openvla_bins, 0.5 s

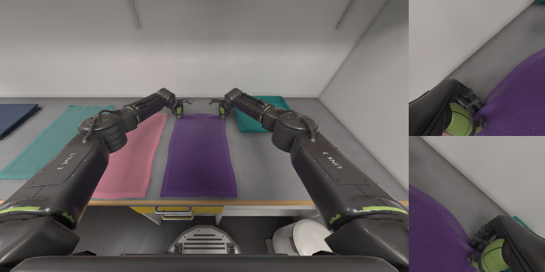R 104 -118 807, -1 65 76, -7 -76 65, 11, tips 15 33 125, 21 60 126, 4 59 125, -13 54 122, -28 59 109. L -142 -119 808, 1 65 76, -6 76 -65, 13, tips 15 -32 124, 21 -62 126, 4 -59 125, -13 -54 122, -28 -58 109. Base. Head 0 49. Camera 1347, 0 -66 -75

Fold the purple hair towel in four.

128 128 128 128 128 128 0 128 133 128 128 121 127 128 122 128 128 124 128 128 122 128 128 128 128 128 128 128 0 128 122 128 128 135 128 128 134 128 128 132 127 129 132 128 128 128 128 128 128
